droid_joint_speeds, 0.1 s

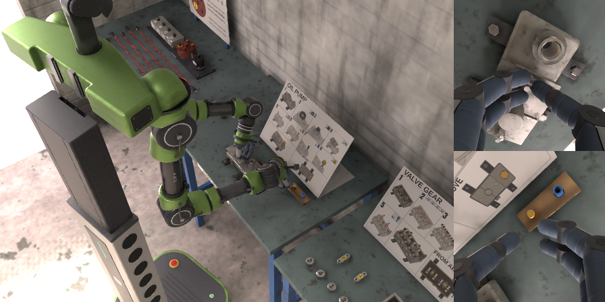R joints 21 -13 101 52 -50 92, 508 -304 958, 45 -9 -89, -72 -63 -30, 19, tips 0 -19 146, 12 17 147, -12 17 147. L joints -30 36 39 23 -106 36, 511 -77 926, 3 -1 -100, -99 -11 -3, 1, tips 0 11 145, 12 -7 145, -12 -8 145. Torso joints 817. Base. Camera -474 -1051 2517, 45 49 -75, 68 -73 -8

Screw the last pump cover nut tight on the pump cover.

[0.00, 0.00, 0.00, 0.00, 0.00, 0.00, 0.85, 0.000, 0.000, 0.000, 0.000, 0.000, 0.000, 0.000, 0.000, 0.000, -0.23, 0.08, -0.14, -1.20, -0.08, -1.77, 1.00, 0.000, 0.000, 0.000, 0.000, 0.000, 0.000, 0.000, 0.000, 0.000, 0.000, 0.000, 0.000, 0.00]
